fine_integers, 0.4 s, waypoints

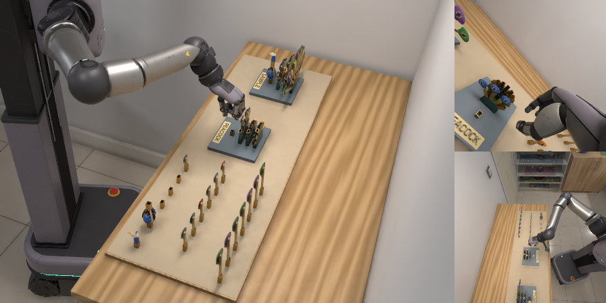R 495 -228 143, 2 4 -100, 92 -39 0, 10, tips 12 24 104, 13 55 105, 5 37 61, -8 34 55. Base. Camera 447 -1345 1015, 3 74 -67, 100 1 6
49517,-22834,14290,-25962,-17235,-651,960,1241,2360,10439,1276,5504,10522,502,3657,6082,-812,3398,5511,0,0,0

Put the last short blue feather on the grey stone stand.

40544,-28921,9547,-27843,-18538,6063,995,1243,2319,10442,1241,5551,10501,496,3653,6187,-799,3401,5484,6,10,2
